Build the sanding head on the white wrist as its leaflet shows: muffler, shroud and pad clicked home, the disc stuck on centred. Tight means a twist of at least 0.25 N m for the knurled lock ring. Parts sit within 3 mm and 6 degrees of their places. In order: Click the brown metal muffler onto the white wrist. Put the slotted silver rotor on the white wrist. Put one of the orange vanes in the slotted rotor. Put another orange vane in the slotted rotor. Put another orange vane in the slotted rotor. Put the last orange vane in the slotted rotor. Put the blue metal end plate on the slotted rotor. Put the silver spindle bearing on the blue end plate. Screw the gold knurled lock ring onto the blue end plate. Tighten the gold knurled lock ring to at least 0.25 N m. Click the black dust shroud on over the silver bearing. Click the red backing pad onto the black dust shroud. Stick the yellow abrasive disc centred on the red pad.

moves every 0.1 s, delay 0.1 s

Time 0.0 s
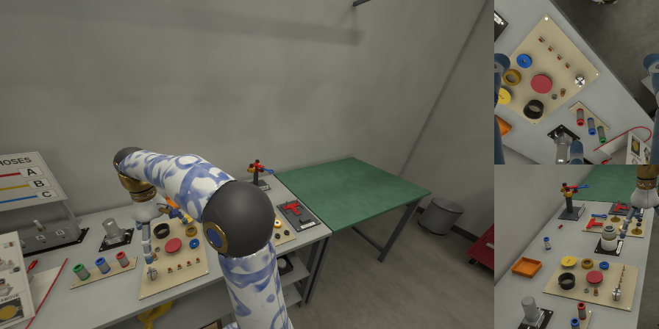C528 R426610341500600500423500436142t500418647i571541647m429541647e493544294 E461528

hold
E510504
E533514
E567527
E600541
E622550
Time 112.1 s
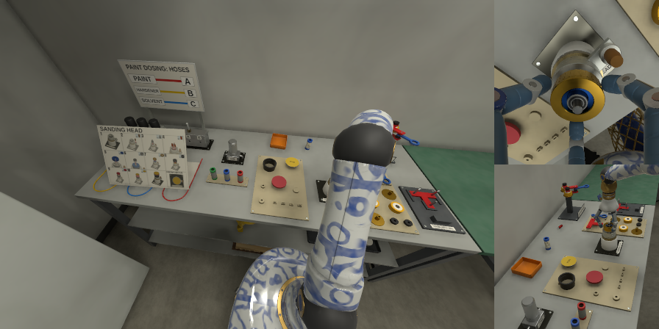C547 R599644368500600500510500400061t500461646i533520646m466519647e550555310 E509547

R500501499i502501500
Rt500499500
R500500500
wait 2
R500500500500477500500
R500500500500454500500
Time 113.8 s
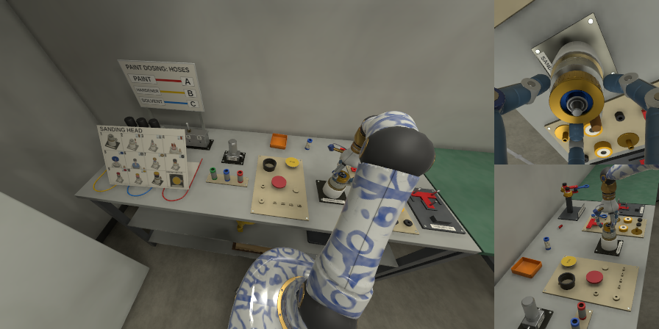C547 R599645368500600499586500551064t500460646i535520646m465520647e560553303 E509547

R500500500500443501500
R500501500500443501500
R500500500500444500500
R500500500500444500500
R500500499500444500500
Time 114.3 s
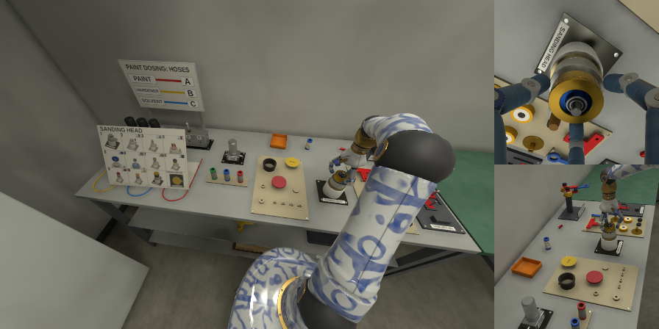C547 R599645368500600500489500599064t500460646i535520646m465520647e566553300 E509547

R500500499499443501500
R500500500499443501500
R500500501500443500500
R500500500501444500500
R500499499500444501500
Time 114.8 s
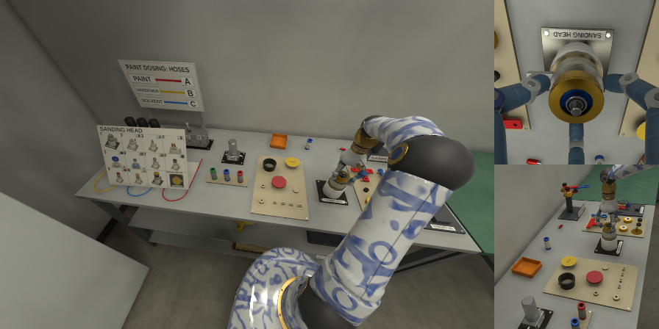C547 R599645368500600499409500540064t500460646i535520646m465520647e571553297 E509547

R501500500500444501500
R500500500500443500500t500502500i498499500m502499500
R500500500500443500500t500507500i493496500m507496500
R499499500500447501500t500502500i499499500m501500500
R500500500500466501500t500504500i494496499m507496499
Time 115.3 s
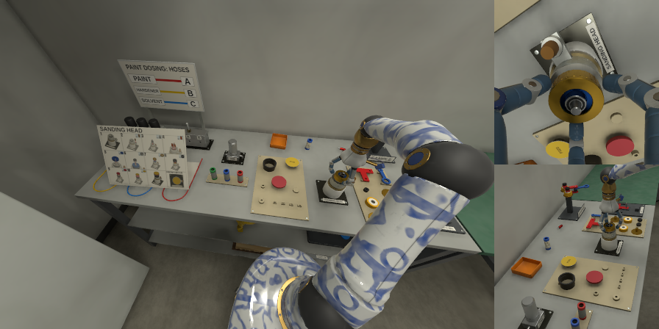C547 R600644368500600499413500451059t500463646i533519646m467519647e576555295 E509547

R500500500500491500500t500509498i488492496m513493496
R500500500500521499500t500516495i480488492m521488492
R500500500500544499500m519489492
R500500500500555500500i481490493
R500499500500557500500
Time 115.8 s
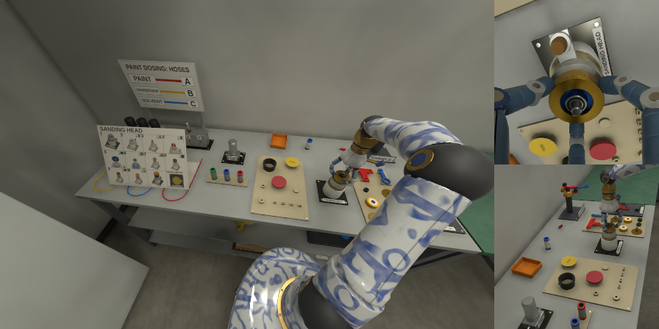C547 R599645368500600499412500452052t500466646i530517646m471517646e576555295 E509547

R500499500500557499500
R500499499500557499500
R500499499500557500500
R500499500500557500500
R500499500500557499500
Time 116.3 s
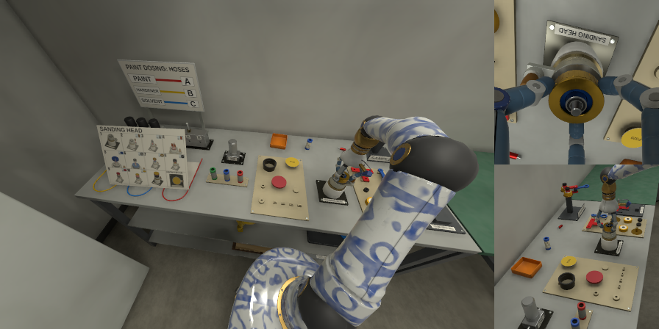C547 R599645368499600499420500561052t500466646i529517646m471517646e569553299 E509547

R500499500500557499500
R500499499500557499500
R500499499500557500500
R500499500500557500500
R499499500500557499500
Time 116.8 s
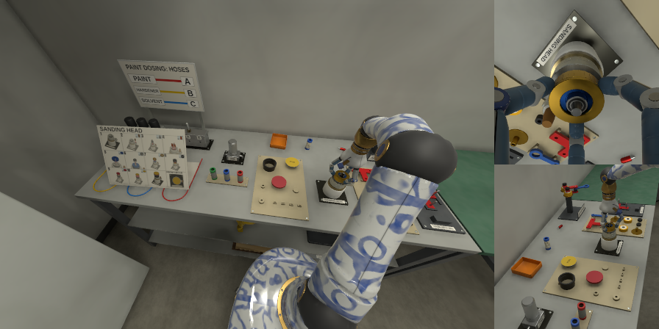C547 R600645368500600500502500600052t500466646i529517646m471517646e564553301 E509547

R499499500500557499500
R499499500500557500500
R500499500500557500500e494500504
R500499500500557499500
R499499500500557499500
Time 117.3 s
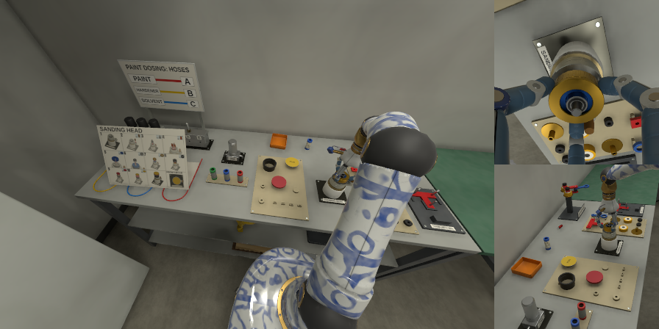C547 R600645368500600500592500538052t500466646i529517646m471517646e559553304 E509547

R499499500500556500500
R500499500500557500500
R500499500500557499500
R499499500500557499500
R499499500500557500500t500511497i486492496m514491495
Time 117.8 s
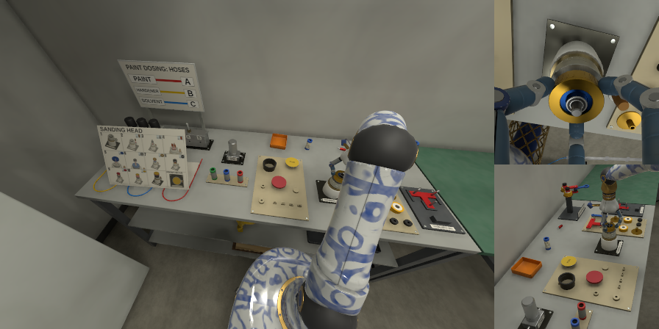C547 R600645368500600500586500448052t500466646i529517646m471517646e554554307 E509547

R500499500500557500500t500504499i495497499m505497499
R500498500500553499500t500499500i500501500m499500500
R500499500500534500500t500499500i501501500m499500500
R500499500500512500500t500498500i501501500m499500500
Rt500498500i501501500m498501500
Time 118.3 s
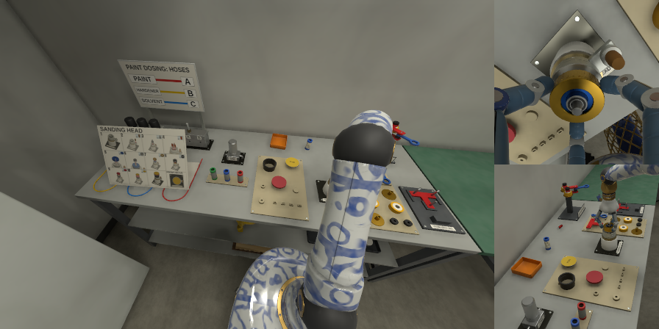C547 R600645368500600500511500401056t500464646i532518646m469518646e550555310 E509547

Rt500497500
R500500500500496500500t500499500
R500500500500477500500t500499500i501500500m498501500
R500500500499457500500t500499500i502501500
R500500500499447501500
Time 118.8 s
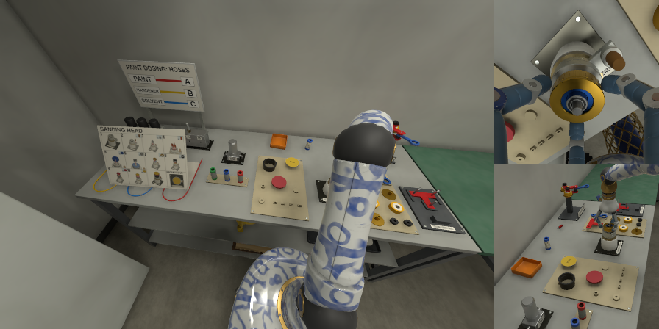C547 R599645368500600500523500403060t500462646i532519646m467519646e550555309 E509547

R500500500500445501500
R500500499500445501500
R500500500500445500500
R500500501500445500500
R500500500500445501500
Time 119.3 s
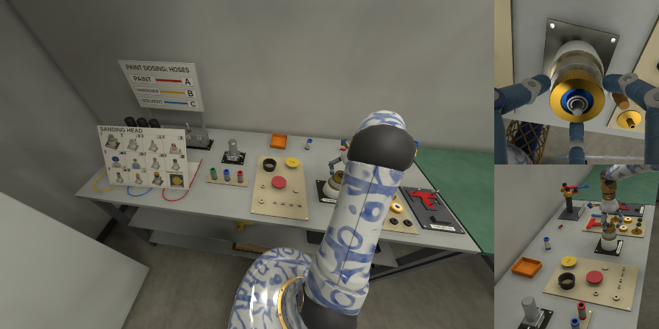C547 R599645368500600499594499467063t500461646i534520646m466520646e555554306 E509547

R500499499500445501500
R500499499500445501500
R500500500500445501500
R500500500500446501500
R501500500500446500500
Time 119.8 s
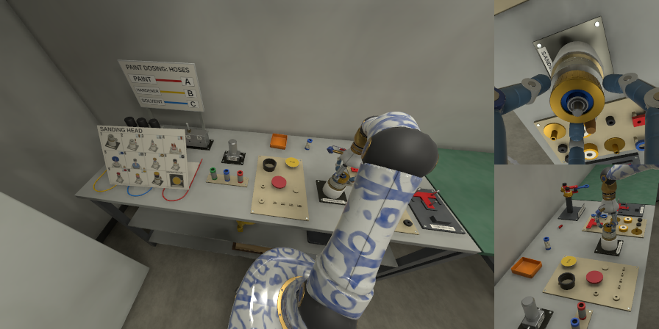C547 R599645368500600500578500563063t500461646i534520646m466520646e561553303 E509547

R500500500500445500500
R500500500500445500500
R500500500499445501500
R500500500499445501500
R500500500500445501500
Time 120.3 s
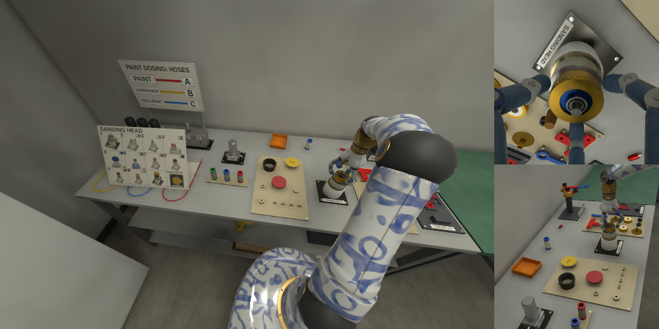C547 R599645368500600499478501598063t500461646i534520646m466520646e567553300 E509547

R500500500500445500500
R500500500500445500500
R500500500500445501500
R500499500500445501500t500502500i498499500m502499500
R500500500500445501500t500507500i493496500m507496500
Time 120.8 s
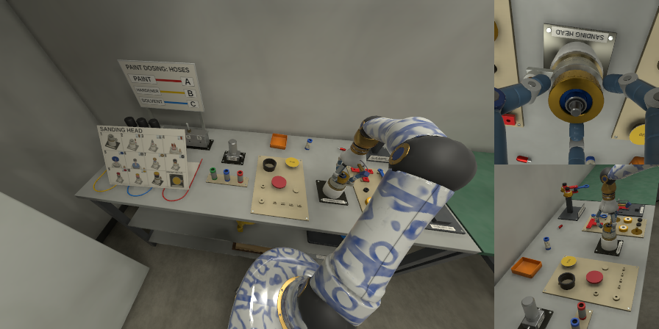C547 R600645368500600499409500542063t500461646i534520646m466520646e571554298 E509547

R500500500500449500500t500502500i499499500m501499500
R500500500500468500500t500504500i494496499m507496499
R499500499500491500500t500510497i487491495m514493495
R499500500500519500500t500516495i479487492m521489492
R500499500500541500500i481489493
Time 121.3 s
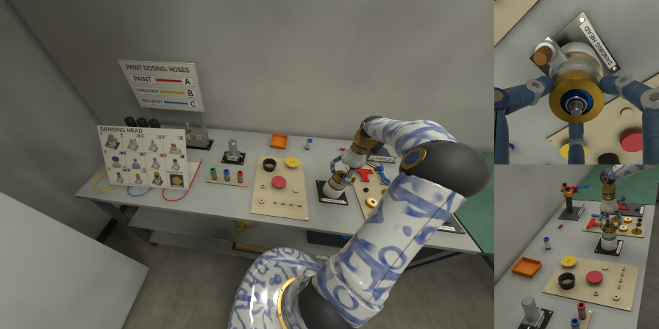C547 R599645368500600499402500479053t500465646i530517646m470517646e574554296 E509547

R500499500500551499500
R500499500500552499500
R500499500501552500500
R500499499501552500500
R500499499500553499500
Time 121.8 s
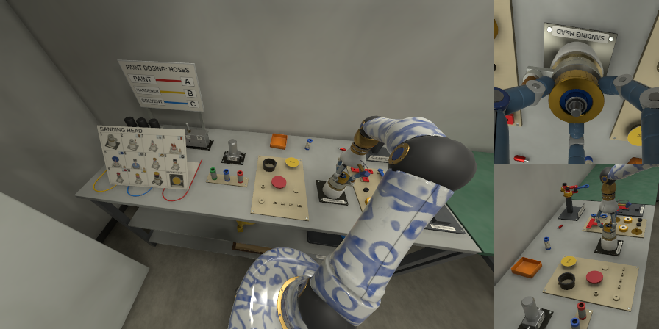C547 R599645368500600500418500557052t500465646i530517646m471517646e570553298 E509547

R500499500499553499500
R500499500500552500500
R500499500500552500500
R499499499500552499500
R499499500500552499500
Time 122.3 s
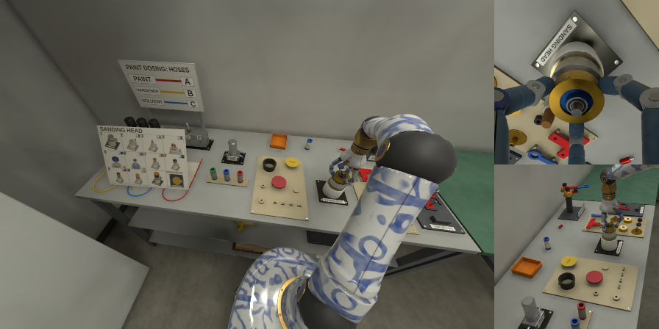C547 R600645368499600499501501600052t500466646i530517646m471517646e565553301 E509547

R499499500500552499500
R500499500500552500500
R499499500500552500500
R499499500500552499500
R499499500500552499500
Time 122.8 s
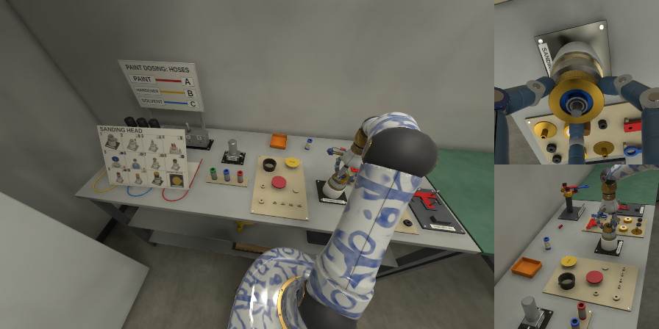C547 R599646368499600500587501549052t500466646i530517646m471517646e559553304 E509547

R500498500500549499500e494501503
R500498500500531500500
hold
hold
Rm518488492
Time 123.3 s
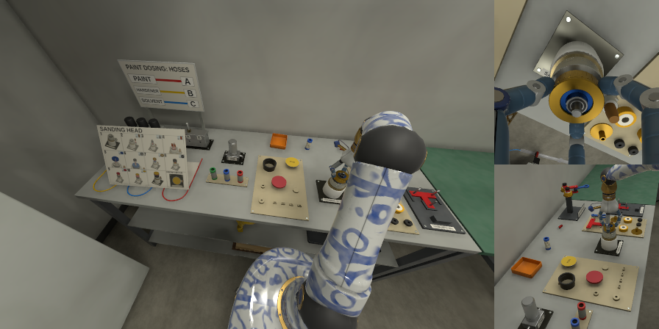C547 R600645368500600500600500495052t500466646i530517646m471517646e557553305 E509547

R499499500500501500500
R499499500500508500500
R500498500500516500500
R500498500499520500500
R500499500499521499500
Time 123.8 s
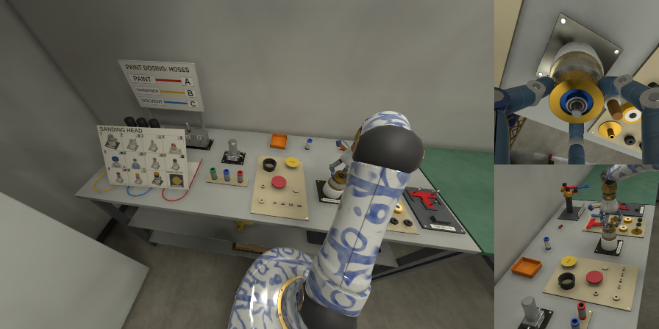C547 R600645368499600500598500479052t500466646i530517646m471517646e557553305 E509547

R499499500500520499500
R500498500500520500500
R500499500500521500500
R500499500500521500500
R500498501500521500500i480492493m517487493
